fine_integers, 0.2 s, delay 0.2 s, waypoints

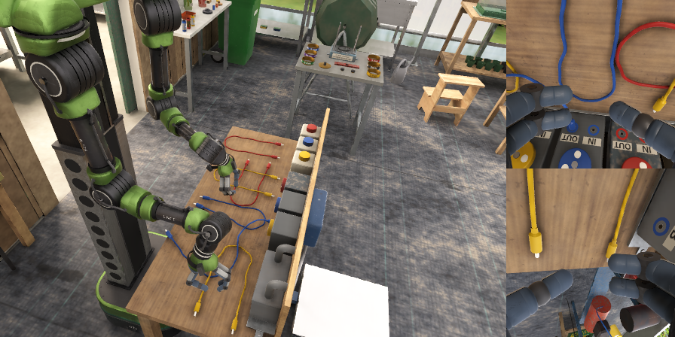R 475 -326 923, 36 -19 -91, 91 30 30, 30, tips 0 -24 130, 12 23 131, -12 23 131. L 409 91 935, 37 -14 -92, 10 99 -11, 31, tips 0 25 129, 12 -23 130, -12 -23 130. Base. Camera 654 -804 1895, -14 73 -67, 96 26 8
47505,-32617,92277,16447,21736,948,2994,0,-2407,12980,1151,2296,13051,-1152,2297,13051,40929,9109,93496,1145,27512,-1796,3089,0,2456,12911,1151,-2344,13049,-1152,-2342,13045,0,0,0

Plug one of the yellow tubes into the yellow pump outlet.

53338,-34461,89396,19850,18357,820,3018,0,-2395,12923,1152,2304,13050,-1152,2303,13051,31392,13641,93921,1164,27467,-1852,3060,0,2446,12904,1152,-2319,13037,-1152,-2317,13037,-5,-5,0
